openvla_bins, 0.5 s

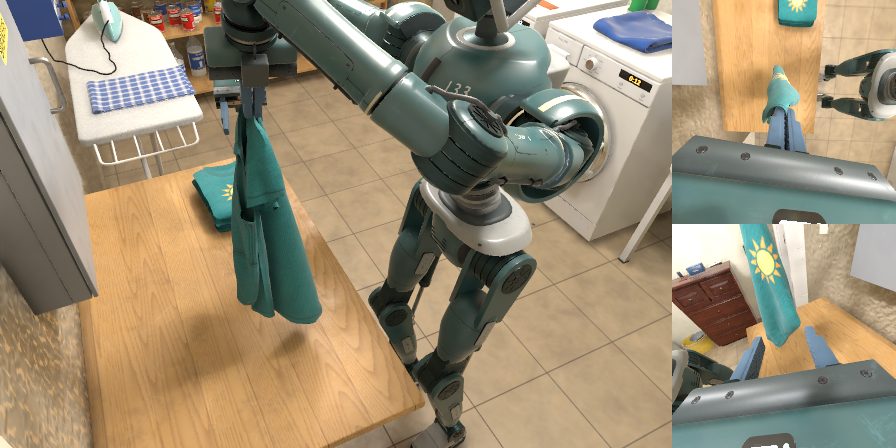R -197 -206 1083, 14 87 -47, -99 10 -11, 57. L -118 -165 727, -12 54 83, 97 -12 22, 3. Base. Camera 928, 0 -74 -68

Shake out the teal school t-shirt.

125 133 126 124 115 116 132 132 122 133 117 163 193 11 128 128 128
